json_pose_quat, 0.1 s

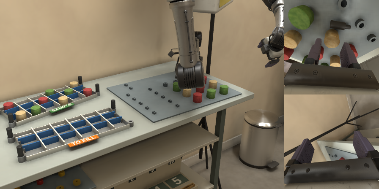R -250 -231 159, 37 -62 -69, -49 50 -71, 94. L 58 -55 72, 0 0 -100, -2 -100 0, 46. Base. Camera -371 1382 644, 39 -82 -42, -90 -43 0
{"right": {"position": [-0.250, -0.231, 0.159], "rotation": [0.072, -0.316, 0.864, -0.386], "gripper": 0.094}, "left": {"position": [0.058, -0.055, 0.072], "rotation": [0.000, 1.000, -0.011, 0.001], "gripper": 0.046}, "base": [0.000, 0.000, 0.000]}

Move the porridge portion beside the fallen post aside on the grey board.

{"left": {"position": [0.058, -0.054, 0.069], "rotation": [0.001, 1.000, -0.011, 0.001]}}
